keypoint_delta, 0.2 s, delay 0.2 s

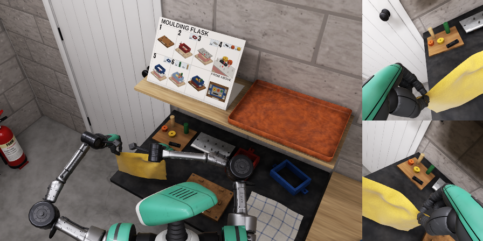R -152 1207 965, -12 99 4, 29 0 96, 0, tips 16 50 121, 15 64 125, 6 45 63, -10 43 56, -22 42 51. L -340 1207 1021, 12 99 -4, -29 0 -96, 0, tips 16 -44 122, 16 -58 124, 7 -45 62, -10 -43 56, -22 -42 51. Base. Camera 2186, -3 70 71, 100 4 0

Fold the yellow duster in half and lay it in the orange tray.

R500454496500499501500499501t501507497i502487496m500500500r500500500l501499501 L500453495501501503501500503t501490496i502512495m500501501r500500500l501501501 B500500500
